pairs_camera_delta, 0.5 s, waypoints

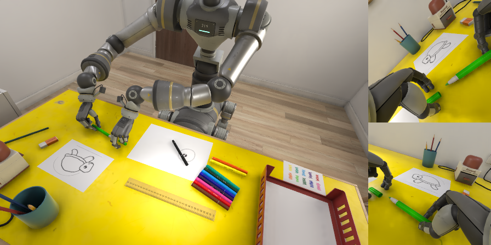R -381 25 786, 33 80 50, -42 60 -68, 4, tips 16 23 104, 15 43 104, 5 38 53, -9 36 47, -18 35 43. L -254 77 742, -10 74 66, 45 -56 70, 30, tips 12 -18 104, 20 -60 105, 5 -62 105, -8 -35 50, -18 -33 45. Camera 1330, 9 -74 -67

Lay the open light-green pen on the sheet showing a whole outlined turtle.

R: position x=+1 y=+2 z=+4 rotation rx=+0.4 ry=-0.3 rz=-0.3 grip=-4 thumb thumb_x=-2 thumb_y=+19 thumb_z=-6 index index_x=+1 index_y=-15 index_z=-7 middle middle_x=+0 middle_y=-1 middle_z=+1 ring ring_x=+0 ring_y=+0 ring_z=+0 little little_x=+0 little_y=+0 little_z=+0 | L: position x=+3 y=+6 z=+3 rotation rx=+0.1 ry=+0.0 rz=-0.1 grip=+2 thumb thumb_x=+0 thumb_y=+1 thumb_z=+0 index index_x=+0 index_y=-1 index_z=+0 middle middle_x=+1 middle_y=+1 middle_z=+0 ring ring_x=+0 ring_y=+1 ring_z=+5 little little_x=+1 little_y=+0 little_z=+3
